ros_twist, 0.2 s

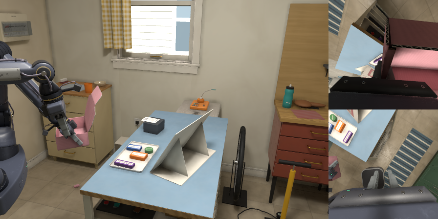R 387 -270 382, 21 0 -98, 0 -100 0, 26. L 430 55 172, 53 0 -85, 0 100 0, 9. Base. Camera 423 -1181 776, 32 88 -34, 94 -34 1

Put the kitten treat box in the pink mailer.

right_twist: {linear: {x: -0.003, y: -0.004, z: 0.000}, angular: {x: 0.00, y: 0.00, z: 0.00}}
right_gripper: {position: 0.026}
left_twist: {linear: {x: -0.002, y: -0.003, z: 0.001}, angular: {x: 0.00, y: 0.00, z: 0.00}}
left_gripper: {position: 0.000}
cmd_vel: {linear: {x: 0.002, y: 0.009}, angular: {z: -0.01}}
